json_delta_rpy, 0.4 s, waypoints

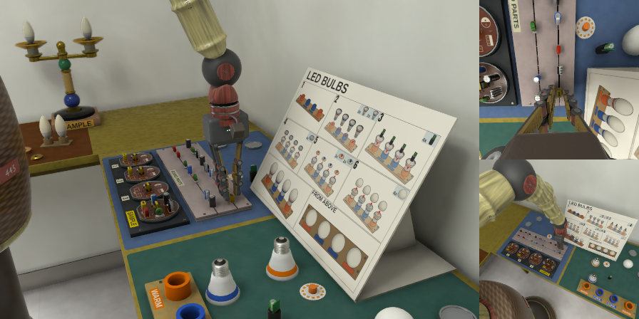R 582 214 825, 0 0 -100, 88 48 0, 18. Base. Camera 735 -705 1286, -13 91 -39, 99 11 -6

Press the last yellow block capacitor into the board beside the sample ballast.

{"arm": {"position": {"x": -0.6, "y": 0.4, "z": -8.3}, "rotation": {"roll": -0.2, "pitch": 0.0, "yaw": -0.3}, "grip": 0.00}, "base": {"forward": 0.2, "left": 0.0, "turn_left": 0.0}}
